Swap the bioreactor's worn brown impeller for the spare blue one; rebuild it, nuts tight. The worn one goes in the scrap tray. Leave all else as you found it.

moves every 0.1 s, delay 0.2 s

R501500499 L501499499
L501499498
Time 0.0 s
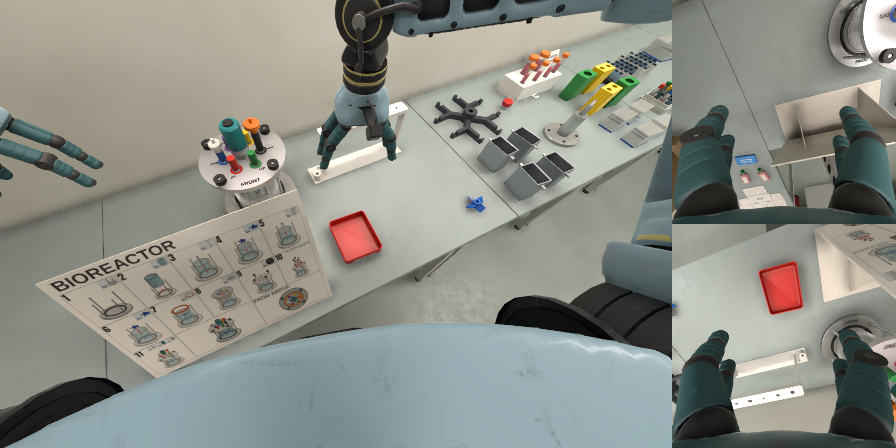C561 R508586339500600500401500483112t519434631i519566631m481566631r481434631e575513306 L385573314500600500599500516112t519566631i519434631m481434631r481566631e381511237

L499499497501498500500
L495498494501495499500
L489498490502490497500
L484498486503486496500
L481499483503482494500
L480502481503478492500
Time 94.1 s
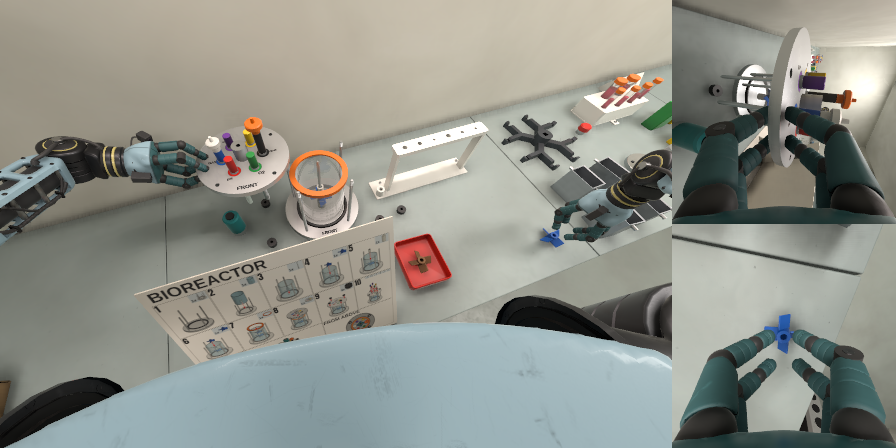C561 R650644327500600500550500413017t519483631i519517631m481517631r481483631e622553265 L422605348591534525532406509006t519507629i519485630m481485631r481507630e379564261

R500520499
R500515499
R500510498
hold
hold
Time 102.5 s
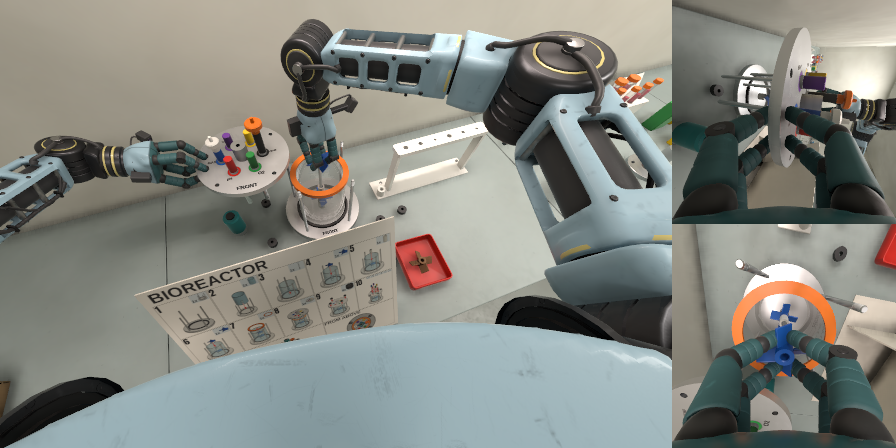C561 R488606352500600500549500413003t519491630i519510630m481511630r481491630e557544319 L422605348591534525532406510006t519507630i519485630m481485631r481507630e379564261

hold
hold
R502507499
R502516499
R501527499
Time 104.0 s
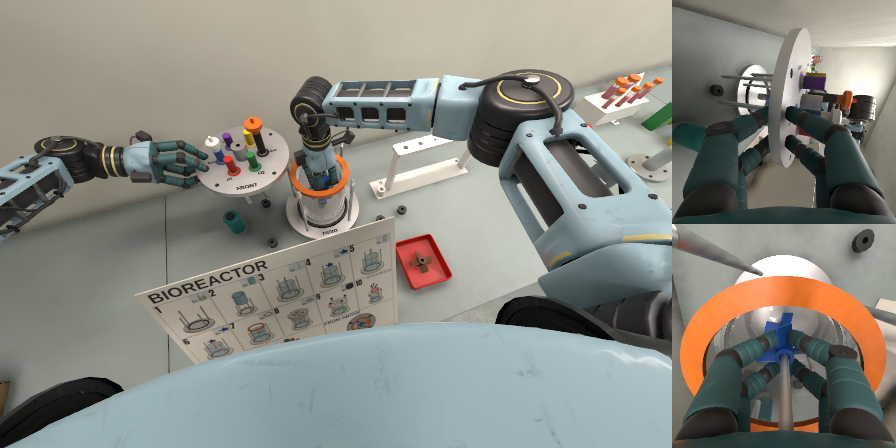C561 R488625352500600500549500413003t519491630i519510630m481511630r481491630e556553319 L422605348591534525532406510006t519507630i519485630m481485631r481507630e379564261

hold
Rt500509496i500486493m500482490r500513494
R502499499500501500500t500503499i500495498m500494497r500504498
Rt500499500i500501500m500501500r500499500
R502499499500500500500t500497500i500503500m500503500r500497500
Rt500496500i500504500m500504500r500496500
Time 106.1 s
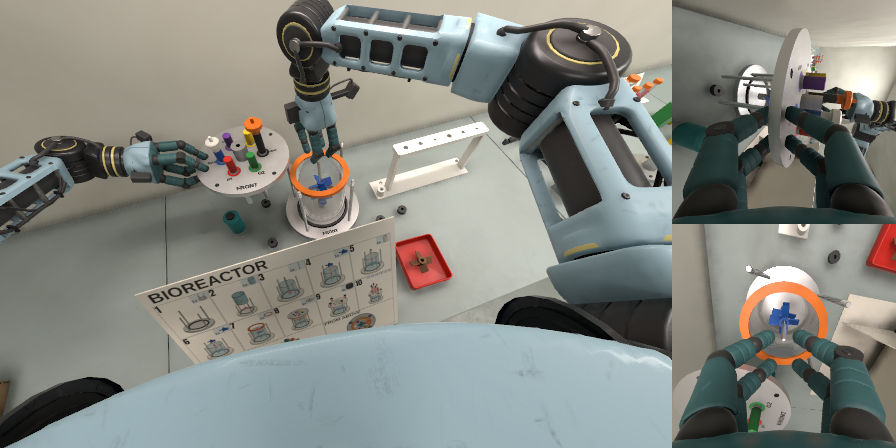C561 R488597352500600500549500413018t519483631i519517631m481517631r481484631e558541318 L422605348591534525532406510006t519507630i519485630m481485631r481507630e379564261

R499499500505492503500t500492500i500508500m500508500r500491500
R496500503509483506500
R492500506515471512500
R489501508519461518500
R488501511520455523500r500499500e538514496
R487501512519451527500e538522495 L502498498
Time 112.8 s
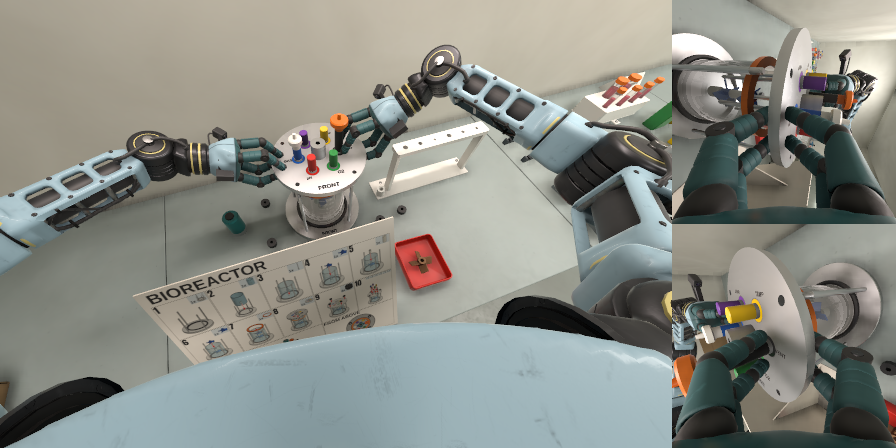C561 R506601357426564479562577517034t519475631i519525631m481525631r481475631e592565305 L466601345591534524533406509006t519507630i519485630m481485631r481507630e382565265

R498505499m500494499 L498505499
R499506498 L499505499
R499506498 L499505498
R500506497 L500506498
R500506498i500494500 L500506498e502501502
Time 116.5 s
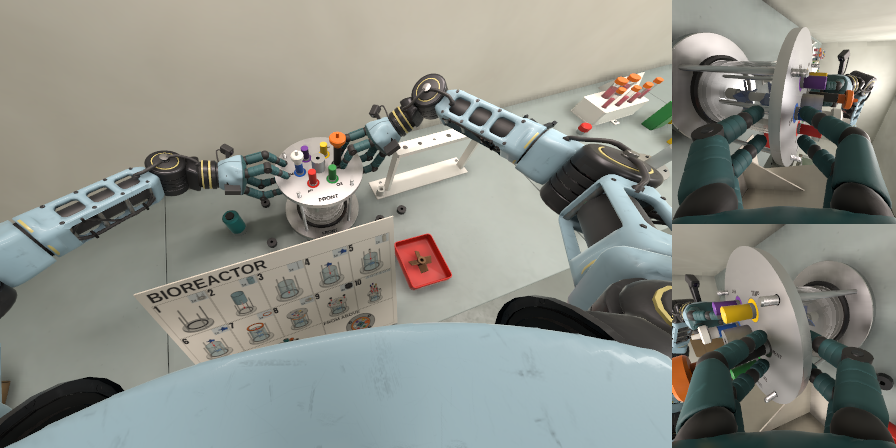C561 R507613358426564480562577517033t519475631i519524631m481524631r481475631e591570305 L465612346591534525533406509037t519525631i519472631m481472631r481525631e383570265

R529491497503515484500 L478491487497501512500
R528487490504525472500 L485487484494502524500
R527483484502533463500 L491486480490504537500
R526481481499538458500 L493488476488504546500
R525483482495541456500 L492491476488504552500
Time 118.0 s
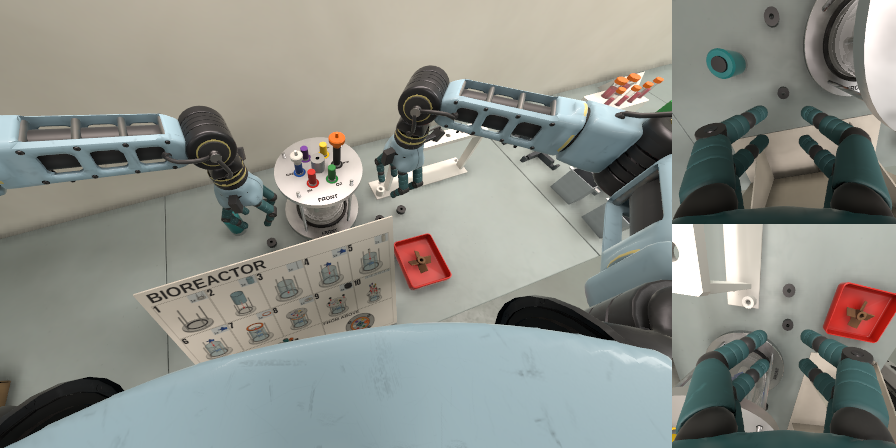C561 R533621344500600500535500407034t519475631i519525631m481525631r481475631e598558303 L453622320501600500600499509034t519525631i519475631m481475631r481525631e393542282

R501547496 L502541495
R501528497 L501524497
hold
hold
hold
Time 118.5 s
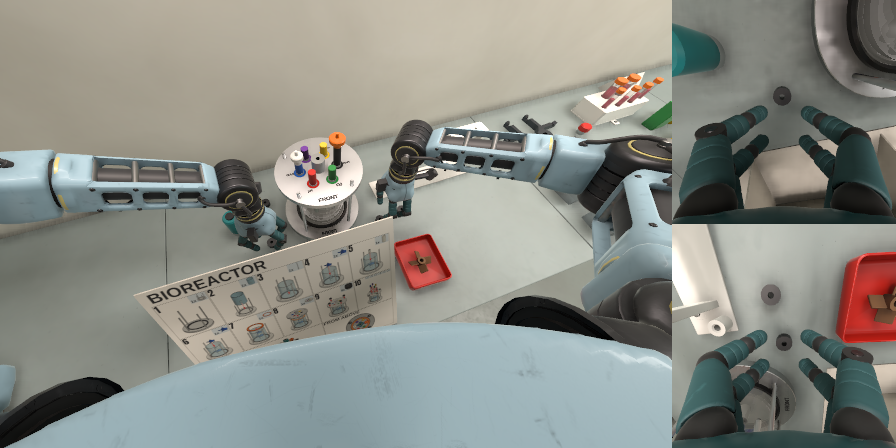C561 R534640342500600500524500403034t519475631i519525631m481525631r481475631e597564302 L454641317500600500600500507034t519525631i519475631m481475631r481525631e396549285

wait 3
R499499499 L499500499
R498499499 L498500500
R497499500 L497501500
hold
hold
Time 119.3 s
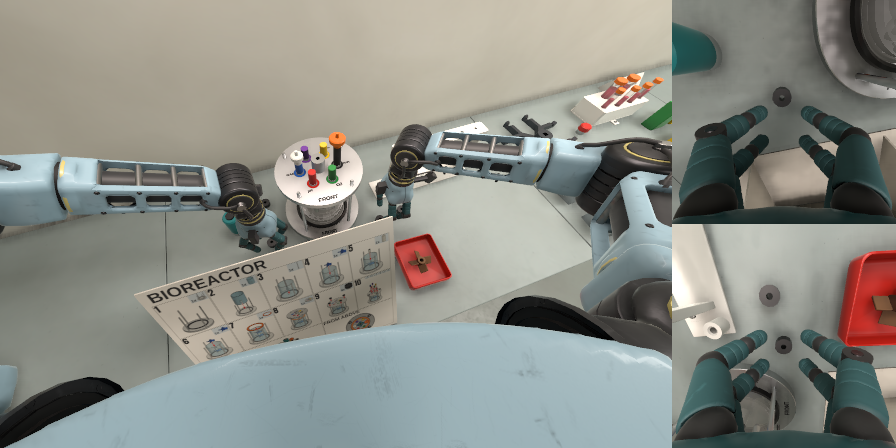C561 R534641342500600500524500403034t519475631i519525631m481525631r481475631e596564303 L454641318500600500600500507034t519525631i519475631m481475631r481525631e395549285

hold
hold
R500508499 L499507499
R500517499 L498516500
R500525499 L498524500
R500529499 L499528500
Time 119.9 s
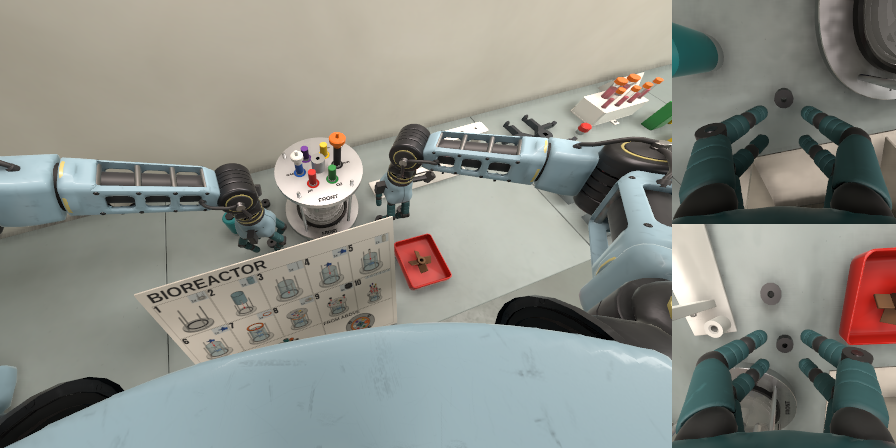C561 R534642342500600500524500403034t519475631i519525631m481525631r481475631e596565303 L453643318500600500600500507034t519525631i519475631m481475631r481525631e396550285

R500527499 L499526499
R500521499 L499521498
R500513499 L500513499
hold
hold
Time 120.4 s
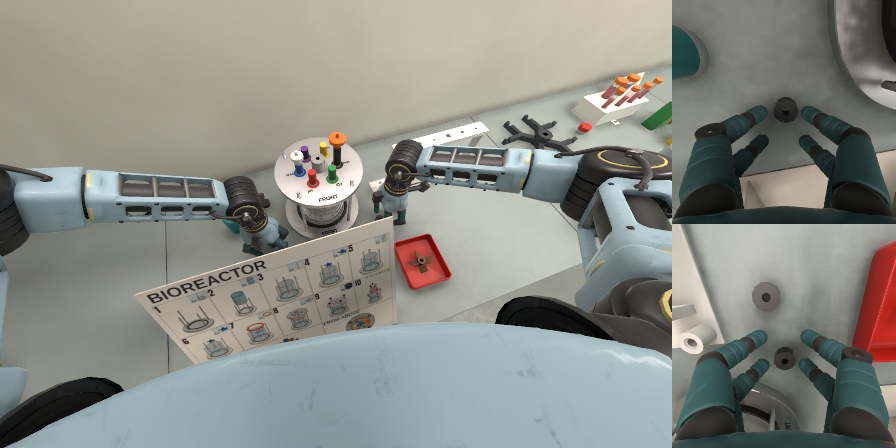C561 R534652342500600500524500403034t519475631i519525631m481525631r481475631e594569303 L453652318500600499600500507034t519525631i519475631m481475631r481525631e398555286

hold
R500500499
hold
Lt500494500i500506500m500506500r500495500
Lt500498500i500502500m500502500r500499500
Lt500495498i500508498m500508498r500493498
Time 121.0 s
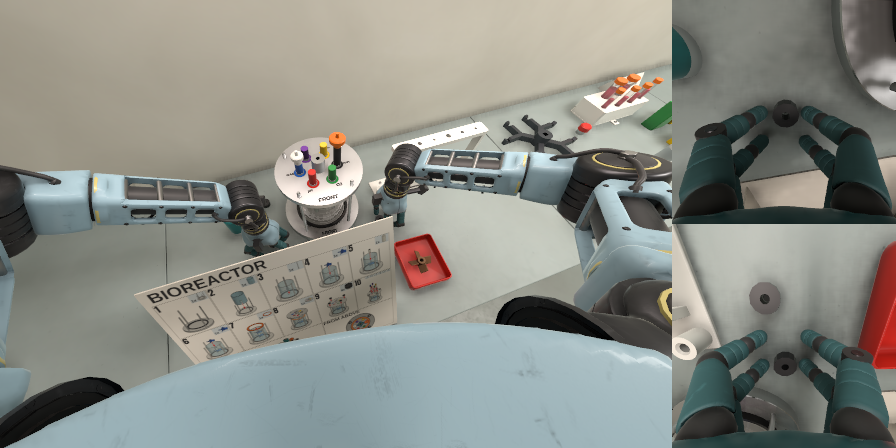C561 R534653342500600500524500403034t519475631i519525631m481525631r481475631e593569303 L453653318500600500600500507032t519524631i519476631m481475631r481525631e398556286

Lt500495500i500505500m500505500r500496500
Lt500496500
Lt500502501i500498501m500503501r500498501
Lm500503500r500497501
Lm500503500r500496500
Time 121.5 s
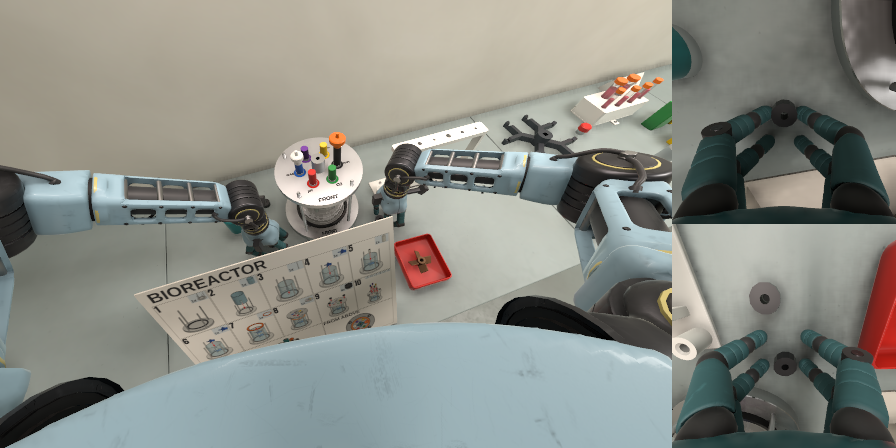C561 R534653342500600500524500403034t519475631i519525631m481525631r481475631e593569303 L453653318500600500600500507023t519520631i519480631m481482631r481519631e398556286

Lt500498499i500503499m500502499r500499499
Lt500493498i500510497m500508497r500493497
Lt500495500i500505500m500501500r500498500
Rm500492500r500508500 Lt500500501i500501500r500500501
Rm500478494r500521495 Lt500497499i500507498m500504499r500496499
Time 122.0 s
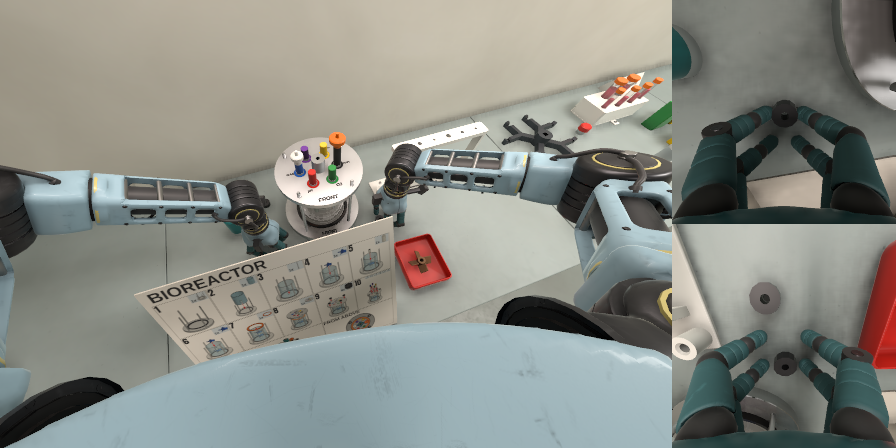C561 R534653342500600500524500403034t519475631i519525631m481525631r481475631e593569303 L453653318500600500600500507021t519519631i519482631m481488629r481514629e398556286

Rm500475491r500525491 Lt500492497i500514495m500511496r500490496
Rm500476489r500524489 Lt500490496i500516493m500513494r500487494
Rm500476489r500524489 Li500515494r500490496
Lt500489496i500517494m500507497r500492497
hold
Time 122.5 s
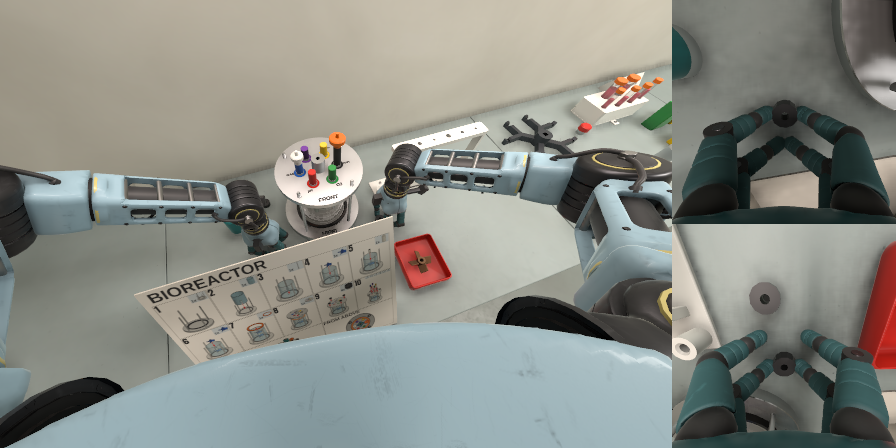C561 R534653342500600500524500403034t519475631i519525631m481518631r481482630e593569303 L453653318500600500600500507020t519519630i519483631m481495627r481507627e398556286

hold
hold
hold
R500492499 L500494499
R500483499 L500488499
R500466499 L499479499
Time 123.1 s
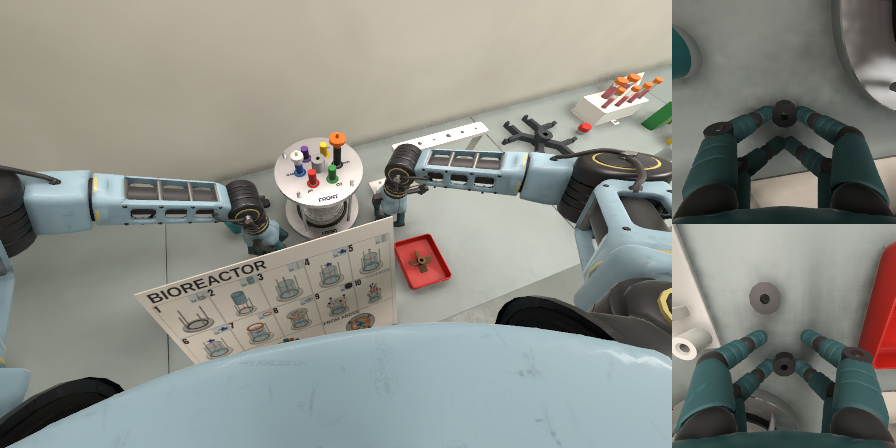C561 R534653342500600500524500403034t519475631i519525631m481518631r481482630e594569303 L453653318500600500600500507019t519518630i519483631m481495628r481507628e398555286

R500451499 L499470499
R499435502 L500458498e492476496
R498425506499499500500 L500447499
R496421516499492500500 L501439499
R494422526499483500500 L502436499500501501500
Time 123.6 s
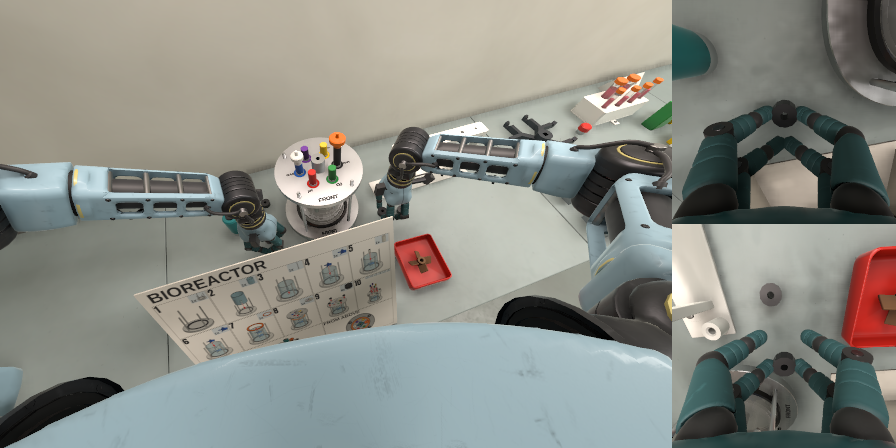C561 R534638342500600501524501403034t519475631i519525631m481518631r481482630e597562303 L453643318500600500600500507019t519518630i519483631m481495628r481507628e395549284

R488427536499476500500 L506435501499503501500
R480433544500471500500 L512436503499506501500
R466446547500469500500 L523440506499517500500
R451459547500468500500 L533446508500527500500
R438475543501469500500 L541454510500534500500e530482518
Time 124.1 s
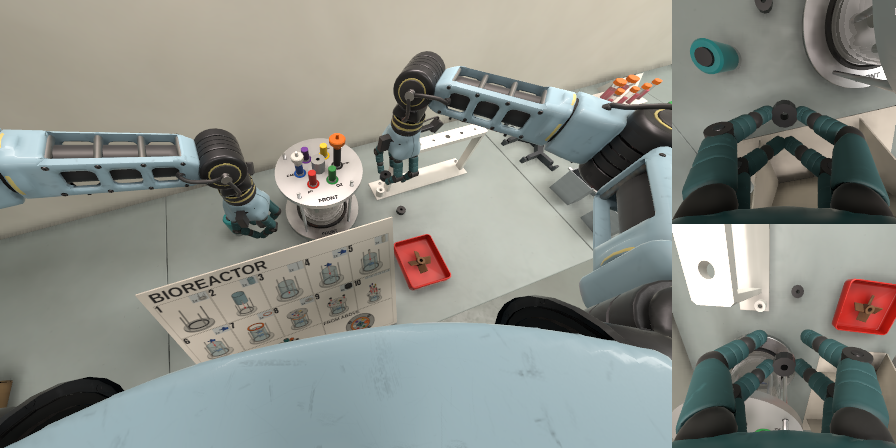C561 R530610355500600500547500412034t519475631i519525631m481518631r481482630e589554310 L455619319500600500600500503019t519518630i519483631m481495628r481507628e394538282

R432487537501472500500 L544462510500536500500e535485520
R441496528502477500500e428493515 L537474508499529500500e524491514
R455501519502484500500 L527484505500521499500e522495512
R473502511502490500500 L516493502500512499500
L508497501
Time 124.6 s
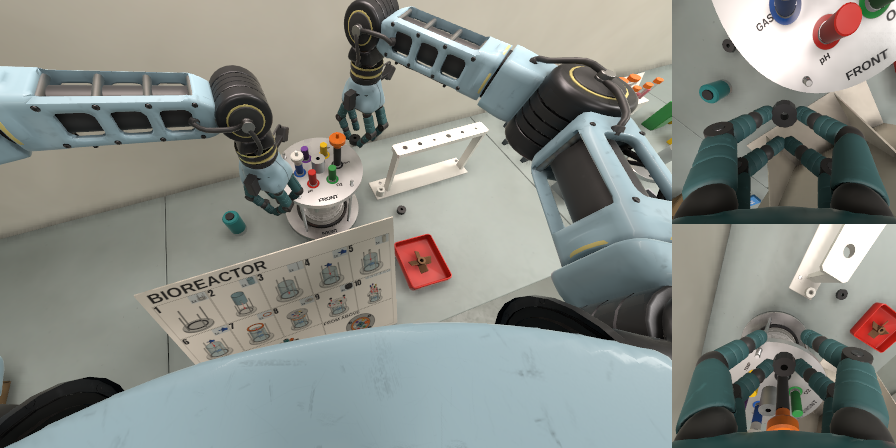C561 R508601370500600499577499436034t519475631i519525631m481518631r481482630e562549318 L470603323500600500593500462019t519518630i519483631m481495628r481507628e405532288

L504499500500502500500
L501499499
R499500499
hold
hold
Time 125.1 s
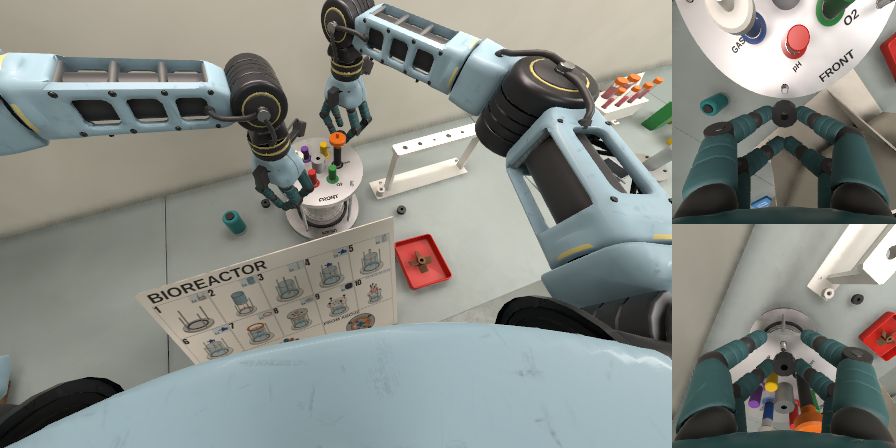C561 R503602373500600500581500441034t519475631i519525631m481518631r481482630e558549319 L473602323500600500590500455019t519518630i519483631m481495628r481507628e406532289

hold
R502501500 L503501504
R503502502 L505502509
R504503503 L506503511
R503504503 L506504510
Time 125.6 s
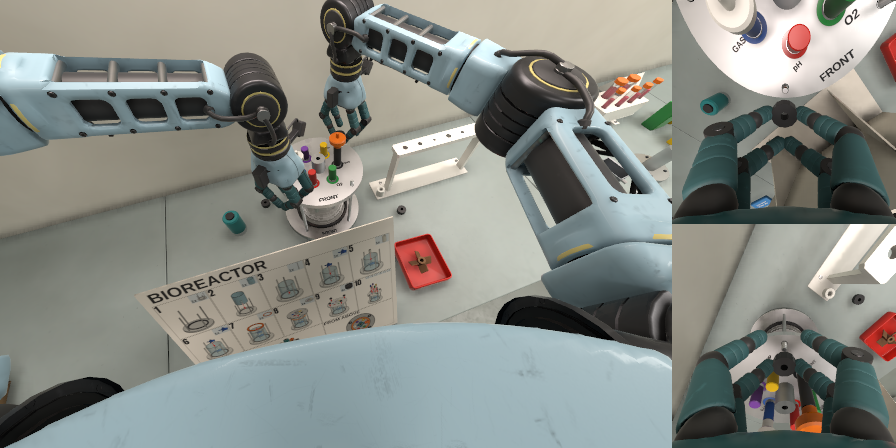C561 R503602373500600500580500441034t519475631i519525631m481518631r481482630e558549319 L473602324500600500590500456019t519518630i519483631m481495628r481507628e407532290

R502504501 L504505506
R501505500 L502505502
R500506499 L500506500
R500508498 L500507499
R500508498 L500508499
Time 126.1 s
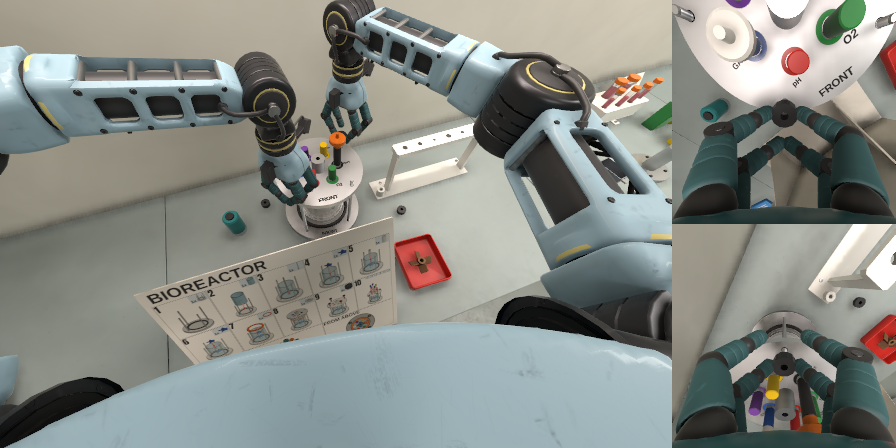C561 R503604374500600500580500441034t519475631i519525631m481518631r481482630e557550319 L475604327500600499590500456019t519518630i519483631m481495628r481507628e409533291

R500508498 L500508499t500490497i500518493m500507497
R500506499 L500507499
R500505499 L500506499
hold
hold
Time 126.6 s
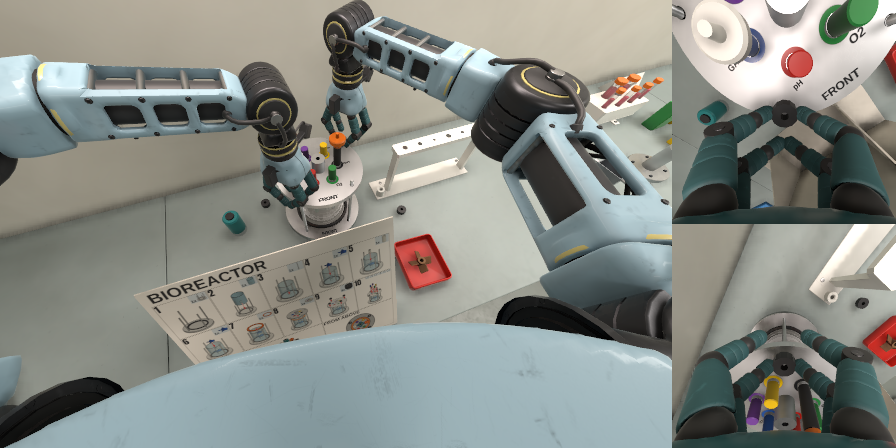C561 R503607374500600500580500441034t519475631i519525631m481518631r481482630e557552319 L475607327500600500590500456019t519519630i519483631m481495628r481507628e410535291

hold
R500500499m500487496r500512496 L499500498t500495499i500509497m500504499r500497499
R501498500m500499500r500499500 L499498498t499500500i500499500m500499500r500499500
Rt500503500i500498500r500501500 Lt500502500i500498500m500498500r500502500
R500499498m500499500r500501500 Lt500504500i500496500m500496500r500504500
R494499491 Lt500504500i500496500m500496500r500505500
R490499484 L499499497
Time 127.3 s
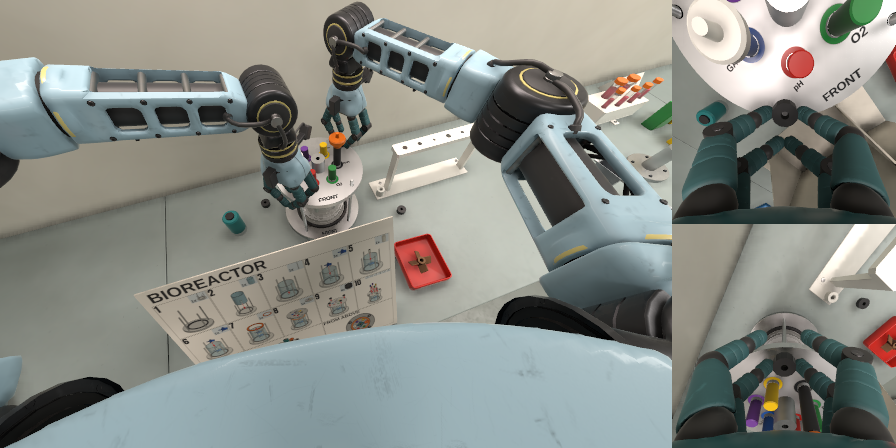C561 R503607374500600500581500441032t519476631i519524631m481519631r481481631e557552319 L475607327500600500590500456023t518521631i519481631m481493628r481508628e409535291

R494499481m500497499r500503499 L496499490t501500500m500490501r500508501
R503499486 L493499482t500499500m500489502r500509502
R517499504t500499500m500504500r500496500 L497499480m500490502r500509502
R526500522m500505500 L505500487m500493502
R514500532r500495500 L516500508r500504501
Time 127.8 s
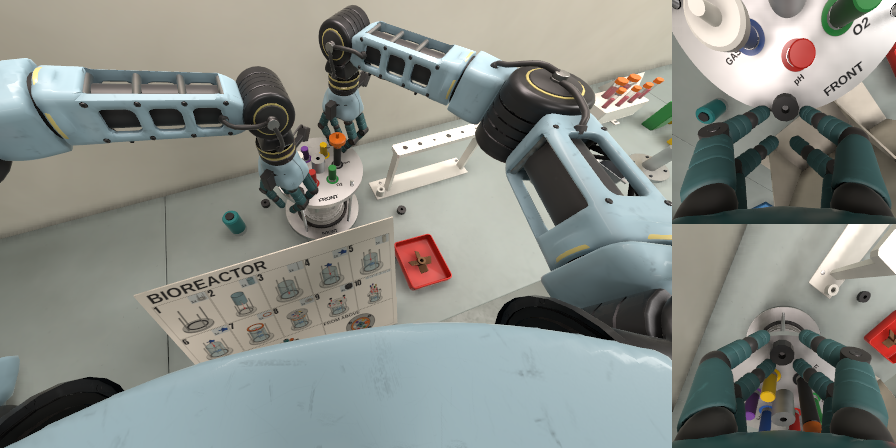C561 R502607370500600500580500441029t519478631i519523631m481517631r481483630e560552319 L473607324500600500590500456029t519523631i519477631m481483629r481517629e407534290

R498501530 L522500528
R479500506 L510500535r500502501
R472500480m500501500 L491500526
R486499466r500501500 L476500499
R503499467 L473499474
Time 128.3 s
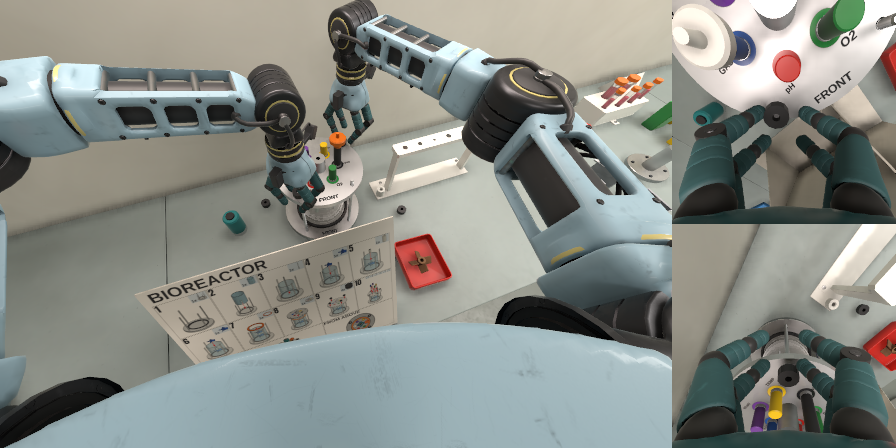C561 R503607378500600499580500441030t519477631i519523631m481525631r481476631e552551318 L477607330500600499590500456031t518523631i519475631m481478631r481522631e412536293

R521498490m500494499 L489499464
R529499516 L508500471e501494499
R514500530m500499500 L523500498
R497501530 L526500524
R479501506 L511500533
